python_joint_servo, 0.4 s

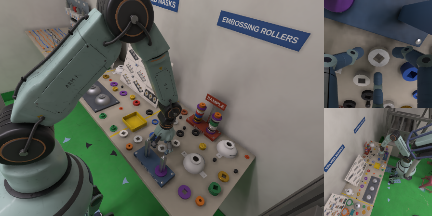R joints 14 33 119 4 21 -96, 395 -104 40, 1 -1 -100, 21 98 0, 56, tips 0 -36 147, 31 18 147, -31 18 147. Torso joints 288. Base. Camera 24 -400 678, 57 51 -65, 73 -67 11
arm.servo_j([0.241, 0.568, 2.083, 0.073, 0.363, -1.667])
arm.gripper.move(0.056)
arm.move_thumb(0.000, -0.036, 0.147)
arm.move_index(0.031, 0.018, 0.147)
arm.move_middle(-0.031, 0.018, 0.147)
torso.move(0.288)
base.move(0.000, 0.000, 0.000)

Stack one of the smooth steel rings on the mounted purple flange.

arm.servo_j([0.225, 0.604, 2.058, 0.070, 0.351, -1.648])
